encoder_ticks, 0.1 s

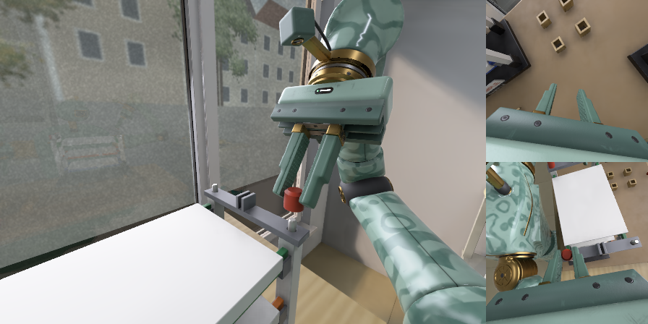R joints 115 53 -25 116 -91 141 125, 323 -216 305, -4 58 -82, 100 8 0, 20. L joints 119 68 -68 136 136 -125 65, 462 273 130, 42 0 -91, -65 -70 -30, 40. Torso joints 153. Base. Head -41 15. Camera 228 -61 381, 73 -63 -26, -65 -76 0
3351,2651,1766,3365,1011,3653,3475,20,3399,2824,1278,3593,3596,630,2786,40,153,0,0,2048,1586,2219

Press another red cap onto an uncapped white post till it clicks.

3342,2656,1770,3372,1014,3648,3475,0,3399,2824,1278,3593,3596,630,2786,40,153,0,0,2048,1587,2219
